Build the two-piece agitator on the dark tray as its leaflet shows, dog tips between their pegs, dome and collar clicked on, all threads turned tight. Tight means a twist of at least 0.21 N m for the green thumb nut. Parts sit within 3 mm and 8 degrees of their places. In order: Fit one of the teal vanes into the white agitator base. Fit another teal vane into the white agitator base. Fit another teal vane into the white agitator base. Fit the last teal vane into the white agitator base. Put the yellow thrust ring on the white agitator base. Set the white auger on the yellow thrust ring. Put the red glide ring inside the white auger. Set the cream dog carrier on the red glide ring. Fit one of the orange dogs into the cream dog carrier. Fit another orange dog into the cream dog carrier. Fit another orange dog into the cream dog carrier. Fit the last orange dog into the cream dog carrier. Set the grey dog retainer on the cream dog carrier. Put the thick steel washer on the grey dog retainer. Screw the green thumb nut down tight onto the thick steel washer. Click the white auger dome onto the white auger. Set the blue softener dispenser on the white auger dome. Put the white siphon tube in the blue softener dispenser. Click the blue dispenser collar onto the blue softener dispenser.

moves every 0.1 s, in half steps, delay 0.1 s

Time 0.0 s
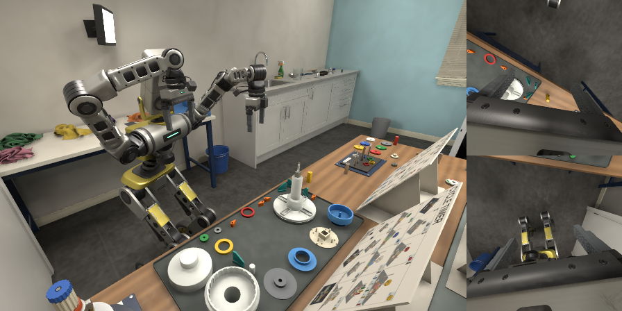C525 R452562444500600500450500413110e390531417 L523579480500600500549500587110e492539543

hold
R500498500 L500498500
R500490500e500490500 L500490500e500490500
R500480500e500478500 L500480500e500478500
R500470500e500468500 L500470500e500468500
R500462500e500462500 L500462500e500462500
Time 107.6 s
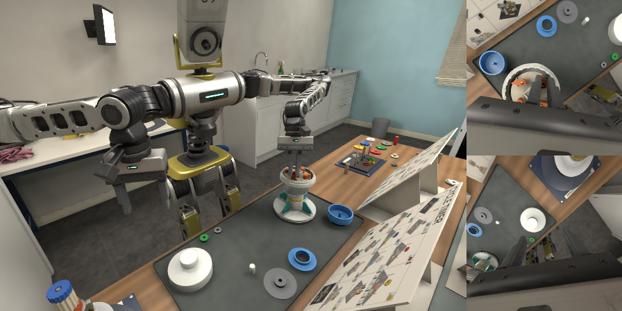C525 R451577347500600500401500487070e381532361 L548600412495591460401500514012e590541494

hold
hold
R520510500500498500480 L500504502
R541522499500494500500 L500506502500498500510
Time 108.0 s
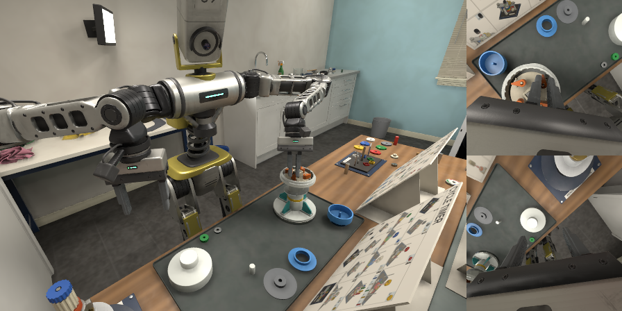C525 R451577347500600500401500487070e381532361 L548600412495591460401501514012e590541494

R561534499500490500500e549468463 L500506502500498500506
R578544500500488500500e568460455 L500502502
R586548500500488500500e586462453 L501482504500500502500
R590550499500486498500 L501460504500500502540
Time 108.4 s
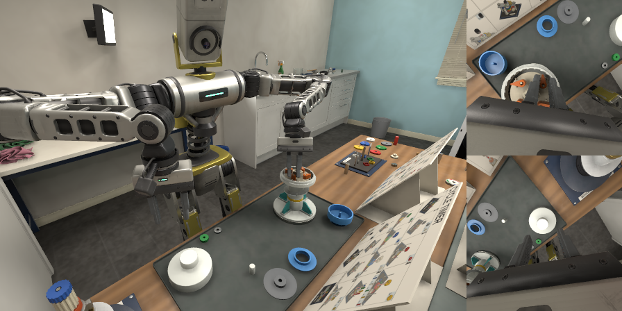C525 R466586347499600500402499480050e392526353 L548600412495591460401501513018e590541493

R590550499500486498500 L500442502500500500540
R590552499500486498500 L504440511502498500540
R592552499500486498500 L523452540506490499515
R592550501500486498500 L540470573512484499500
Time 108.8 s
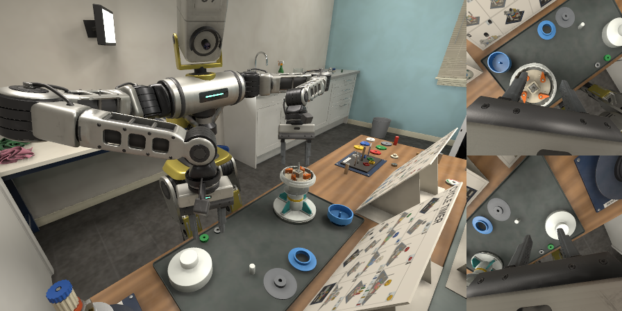C525 R485597347499600500405500470050e413522345 L549588414496592461401500512070e590537496

R592550501500486498500 L550480590516480501500
R592550499500486498500 L551484595518480500500
R591552497500486498500 L551488595518478500500
R590552499500486498500 L551488597518478500500
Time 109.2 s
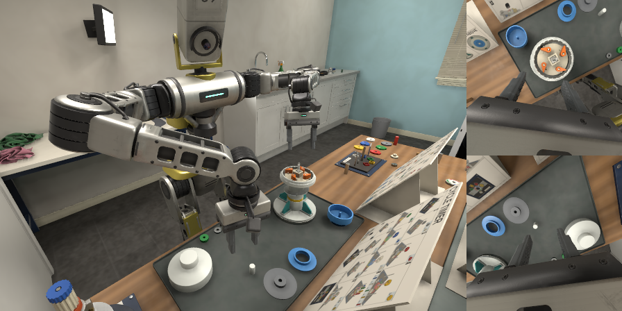C525 R505608347500600500408500460050e435526342 L560584434501596472400500497070e586534514

R586558500500488500500e596536516 L553486597518478500500
R577566498500488500500 L551486597519478502500
R559576498500490498500 L551488597519478504500
R541580499500494498500 L551486597519480504500
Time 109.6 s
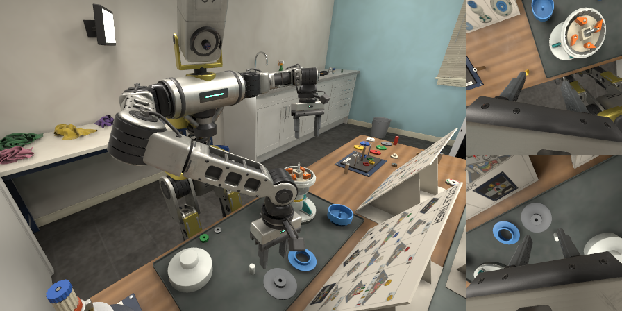C525 R522621347499600501413500452050e455535345 L571581455503599484402500480070e576535533

R522570497 L549486594519480502500
R510552498498498498500 L545488588517480503500
R502526500e505514505 L538490572513484503500e469512527
R500508500e502502502 L527492551509488504500
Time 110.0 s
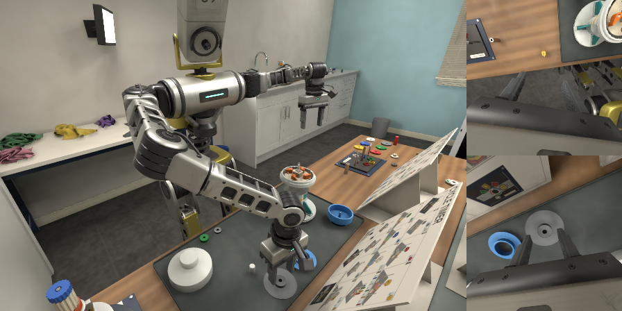C525 R527635347500600500414500450050e463545349 L581578474502600497406500466070e565536544

R500500498 L514496526
hold
L500500500502500500500
hold
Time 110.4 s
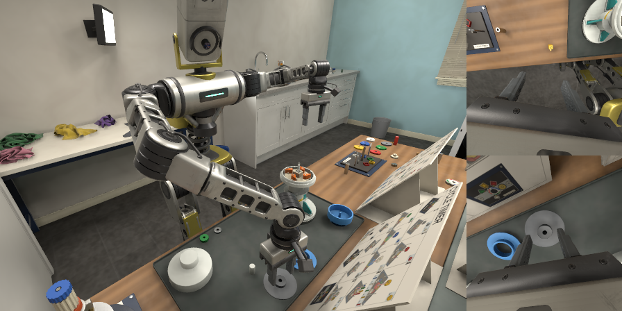C525 R527635347500600500414500450050e463545349 L583577479500600500407500463070e562538547

R500502500
R498512500
R498524500
R498528500
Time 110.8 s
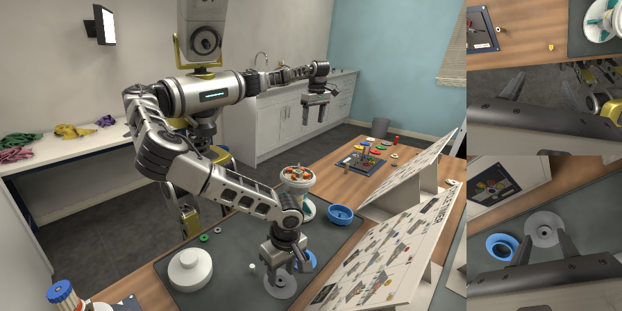C525 R526637347500600500414500450050e463546349 L583577479500600500407500463070e562537546

R498524500
R500514500
hold
hold
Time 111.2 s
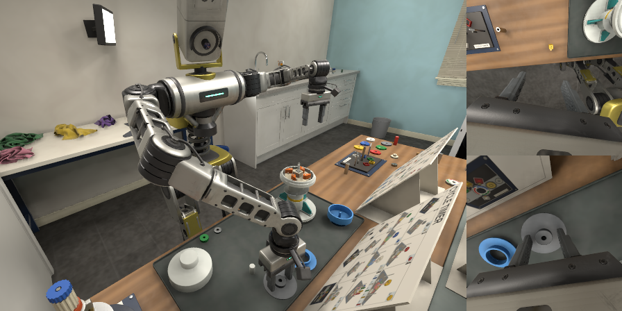C525 R526641347500600500414500449050e464549350 L583577479500600500407500463070e562537546

R500500500500502500460
R500500500500502500460
R500500500500500500460
R500500500500498500490
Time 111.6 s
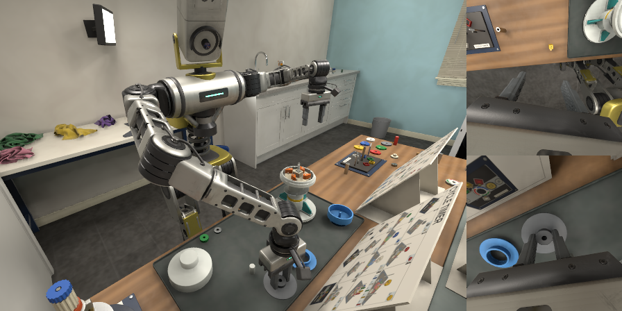C525 R526641347500600500413500450030e464549350 L583577479500600500407500463070e562537546

R500498500500500500490
R500480500500500500490
R500458500
R500436502
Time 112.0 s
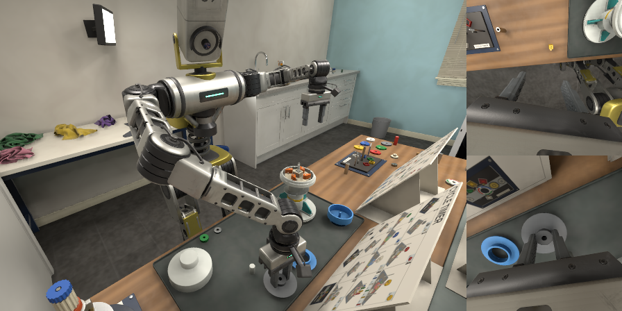C525 R526638347500600500414500450030e464548350 L583577479500600500407500463070e562537546

R504422507
R508412521
R514410538
R520418555
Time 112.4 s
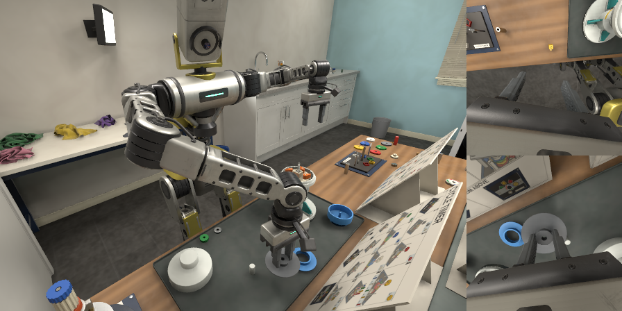C525 R527621350500600500414500450030e461538347 L583577479500600500407500463070e562537546

R527428568e521454512
R531442579e530462518
R535454587e540470524
R535460589
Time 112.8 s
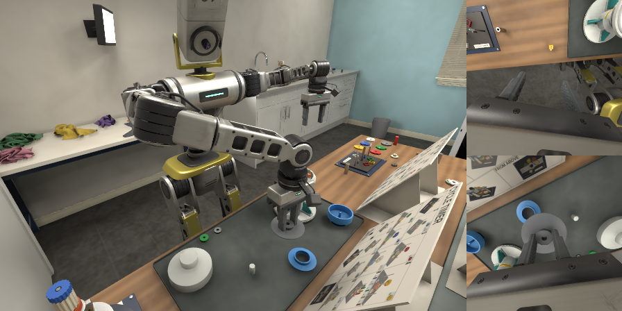C525 R532607363500600500414500450030e465529350 L583577479500600500407500463070e562537546

R533460589502500500500
R533458589
R534458591
R536458591
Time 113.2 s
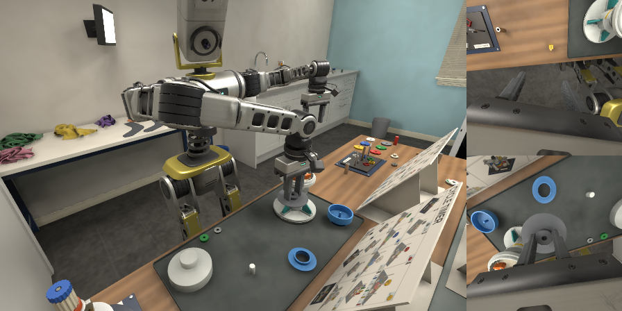C525 R541597385500600500414500450030e475524356 L583577479500600500407500463070e562537546

R535460589
R535460589
R533460589
R533466587
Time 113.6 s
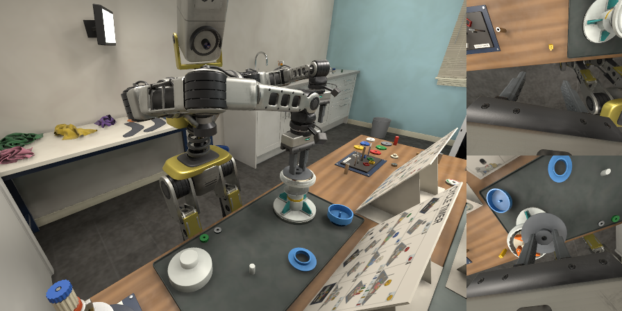C525 R548588404500600500413500450030e486520367 L583577479500600500407500463070e562537546

R531474579e540486561
R519502553
R509526523
R503524505
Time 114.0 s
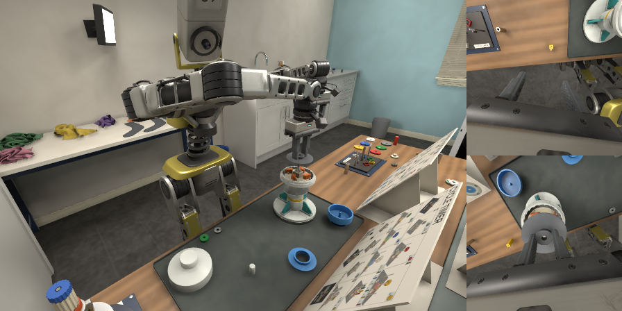C525 R553585418500600500414500450030e494518379 L583577479500600500407500463070e562538546

hold
hold
hold
R500506500498500500500
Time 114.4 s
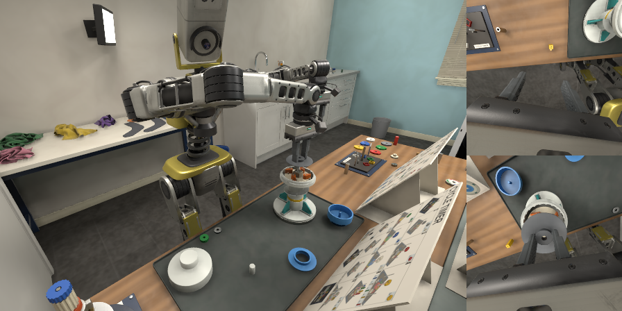C525 R554588419500600500414500450030e495520379 L583577479500600500407500463070e562538546

R500510500
R500512502
R500510500
R500510500
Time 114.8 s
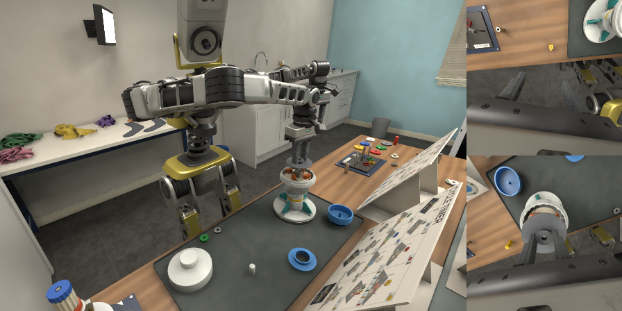C525 R554590419500600499414499450030e495520380 L583577479500600500407500463070e562538546

R500510500
R500508500
hold
hold
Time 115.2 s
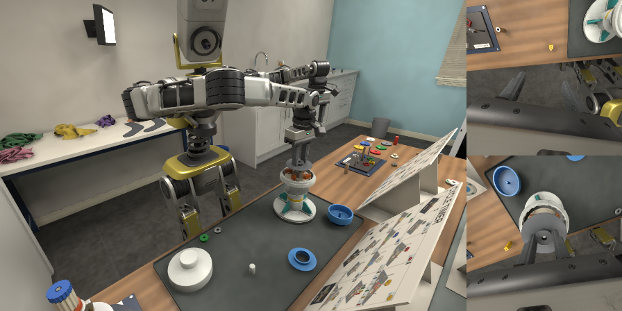C525 R554592419500600499414499450030e495522379 L583577479500600500407500463070e562538546

hold
R500514500
R500530500
R500532500
R500522500
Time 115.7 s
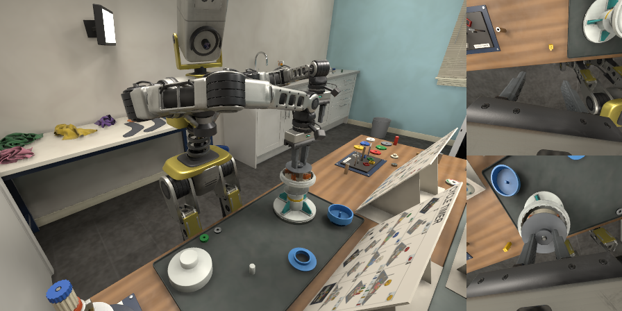C525 R554594419500600499414499450030e496523380 L583577479500600500407500463070e562538546

R500512500
hold
hold
R500500500500500500512
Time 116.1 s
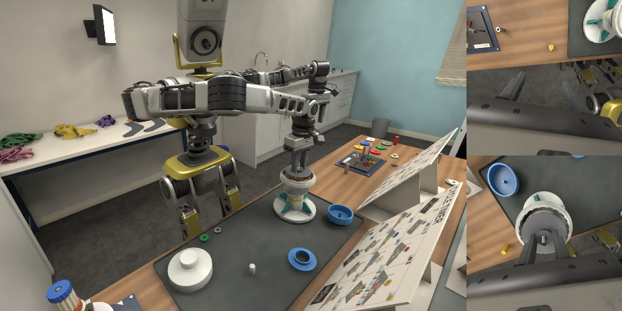C525 R554598419500600499414499450030e496525380 L583577479500600500407500463070e562538546

hold
hold
hold
R500496500
R500478500
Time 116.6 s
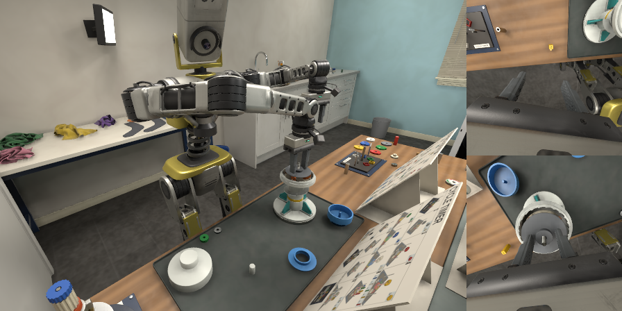C525 R554598419500600499414499450042e496525380 L583577479500600500407500463070e562538546

R496456499500500500503
R480440494500498500500
R458444486500496500500
R434484477500494500500 L500500500
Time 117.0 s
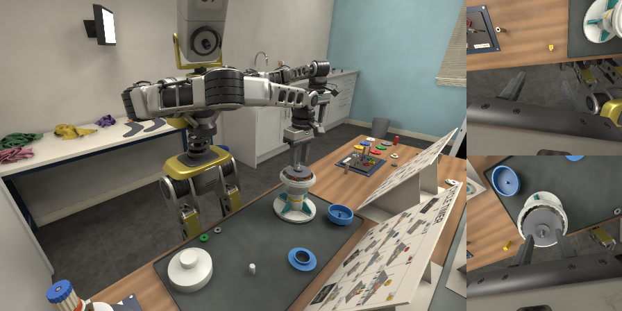C525 R552590418500600499414500449042e494520378 L583577479500600500407500463070e562538546

R416530471500490500500
R410552470500490502500
R410558470500490502500e452508447
R412558470500490502500e453508453
